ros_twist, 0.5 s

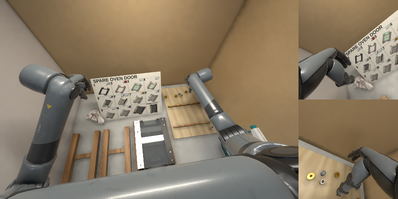R 649 -391 76, 0 0 -100, 97 -26 1, 96, tips 17 -12 122, 29 106 123, 6 107 125, -13 40 67. L 499 241 284, 0 0 -100, -100 1 0, 35, tips 17 -21 123, 26 -72 125, 6 -73 125, -13 -40 66. Base. Camera 121 -10 711, 57 -8 -82, -14 -99 0

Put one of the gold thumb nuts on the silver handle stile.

right_twist: {linear: {x: 0.003, y: 0.001, z: -0.039}, angular: {x: 0.00, y: 0.02, z: 0.00}}
right_gripper: {position: 0.056}
right_thumb: {thumb_x: 0.000, thumb_y: 0.045, thumb_z: 0.001}
right_index: {index_x: -0.004, index_y: -0.040, index_z: 0.001}
right_middle: {middle_x: 0.000, middle_y: -0.041, middle_z: 0.000}
right_ring: {ring_x: 0.000, ring_y: 0.000, ring_z: 0.000}
left_twist: {linear: {x: 0.000, y: 0.000, z: 0.000}, angular: {x: 0.00, y: 0.00, z: 0.00}}
left_gripper: {position: 0.035}
left_thumb: {thumb_x: 0.000, thumb_y: 0.000, thumb_z: 0.000}
left_index: {index_x: 0.000, index_y: 0.000, index_z: 0.000}
left_middle: {middle_x: 0.000, middle_y: 0.000, middle_z: 0.000}
left_ring: {ring_x: 0.000, ring_y: 0.000, ring_z: 0.000}
cmd_vel: {linear: {x: 0.000, y: 0.000}, angular: {z: 0.000}}
